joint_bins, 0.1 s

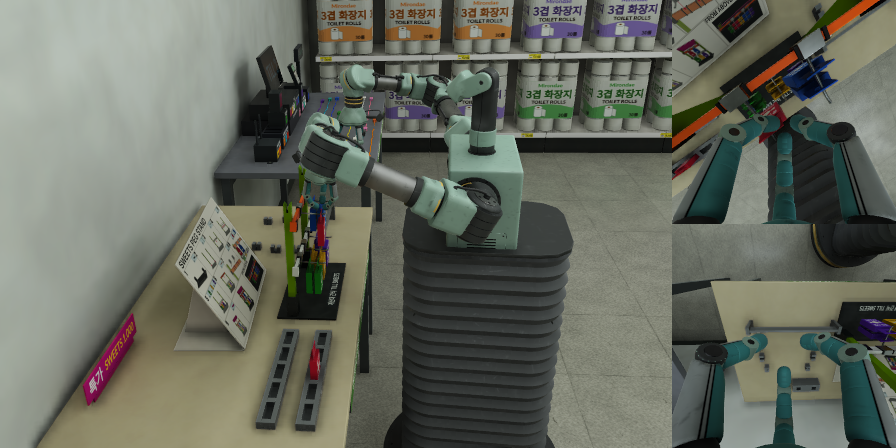R joints 136 73 -122 96 146 -120 -2, 424 -479 314, 4 5 -100, 44 90 6, 44, tips 0 -30 147, 26 15 147, -26 15 146. L joints 117 12 -102 100 -92 80 -28, 453 -60 303, 9 -21 -97, 0 -98 21, 14, tips 0 17 147, 12 -7 147, -13 -6 146. Torso joints 345. Base. Camera 118 1583 1052, 16 -89 -44, -99 -16 -3

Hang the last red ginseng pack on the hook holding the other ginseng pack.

128 128 128 128 128 128 128 79 128 128 128 128 128 128 128 128 128 133 125 125 135 120 127 132 30 128 128 128 128 128 128 128 128 128 128 128 128 128
